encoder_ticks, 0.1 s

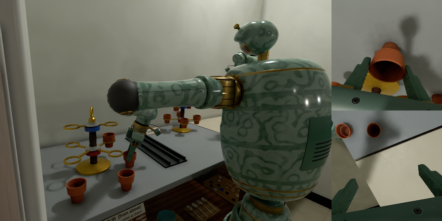R joints 128 59 -92 107 -120 134 -89, 453 -298 317, 1 0 -100, 100 0 1, 110. L joints 98 91 -110 131 84 -96 145, 360 459 55, 14 32 -94, -93 36 -1, 58. Torso joints 256. Base. Camera -361 701 408, 85 -49 -20, -49 -87 4
3504,2718,1006,3267,681,3571,1037,110,3162,3085,801,3539,3004,952,3700,58,256,0,0,2048

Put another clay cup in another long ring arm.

3504,2718,1006,3268,681,3571,1037,110,3165,3091,805,3544,3011,945,3696,49,255,0,0,2048
